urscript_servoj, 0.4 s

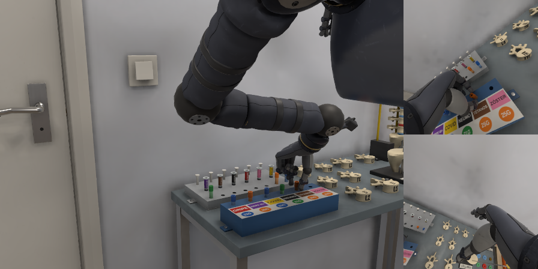R joints 91 50 -63 114 69 -97 57, 529 -206 438, 0 0 -100, 100 0 0, 96, tips 15 -12 123, 21 106 124, 4 106 125, -13 107 122, -28 104 102. L joints 54 10 -99 96 13 -89 106, 451 -45 38, 5 -2 -100, -98 -17 -5, 10, tips 15 -29 124, 15 -65 126, 6 -43 74, -10 -40 66, -21 -39 60. Torso joints 750. Camera -328 466 367, 93 -30 -21, -31 -95 -2
servoj([1.5958, 0.8805, -1.1072, 1.9810, 1.2063, -1.6845, 0.9890]) # right
rq_move(0) # right
set_thumb([0.015, -0.012, 0.123]) # right
set_index([0.021, 0.106, 0.124]) # right
set_middle([0.004, 0.106, 0.125]) # right
set_ring([-0.013, 0.107, 0.122]) # right
set_little([-0.028, 0.104, 0.102]) # right
servoj([0.9364, 0.1708, -1.7198, 1.6814, 0.2321, -1.5591, 1.8492]) # left
rq_move(228) # left
set_thumb([0.015, -0.029, 0.124]) # left
set_index([0.015, -0.065, 0.126]) # left
set_middle([0.006, -0.043, 0.074]) # left
set_ring([-0.010, -0.040, 0.066]) # left
set_little([-0.021, -0.039, 0.060]) # left
set_torso([0.750])

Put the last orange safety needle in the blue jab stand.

servoj([1.5959, 0.8801, -1.1073, 1.9790, 1.2064, -1.6841, 0.9876]) # right
servoj([0.9942, 0.1728, -1.6642, 1.6908, 0.2971, -1.5809, 1.7883]) # left
set_thumb([0.015, -0.030, 0.124]) # left
set_index([0.015, -0.064, 0.126]) # left
